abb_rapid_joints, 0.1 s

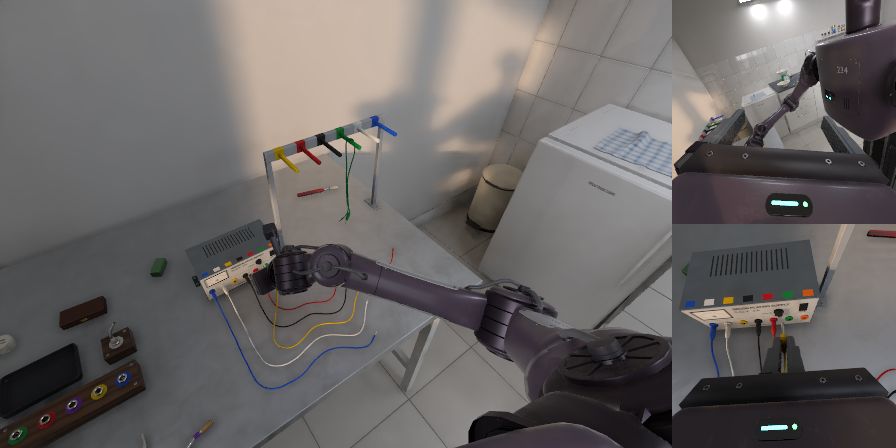R joints 30 35 -46 94 -26 -53 -106, 616 -145 71, 67 5 -74, 8 -100 0, 7. L joints 17 62 16 122 -67 67 -136, 333 165 491, -23 -97 -7, -90 24 -36, 110. Torso joints 769. Camera 126 -41 685, 63 -36 -69, -50 -87 0
T_ROB_R: MoveAbsJ [29.5,35.4,-46.5,94.2,-26.3,-53.5,-106.4], vmax, fine, tool0;
T_ROB_R: g_MoveTo 7.4;
T_ROB_L: MoveAbsJ [17.2,62.4,16.4,122.0,-67.2,66.9,-136.2], vmax, fine, tool0;
T_ROB_L: g_MoveTo 110.0;
Set_torso [769.3];

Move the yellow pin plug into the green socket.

T_ROB_R: MoveAbsJ [29.7,36.1,-48.5,91.6,-23.2,-50.6,-107.8], vmax, fine, tool0;
T_ROB_R: g_MoveTo 0.4;
T_ROB_L: MoveAbsJ [17.1,62.5,16.3,121.9,-67.2,67.0,-136.3], vmax, fine, tool0;
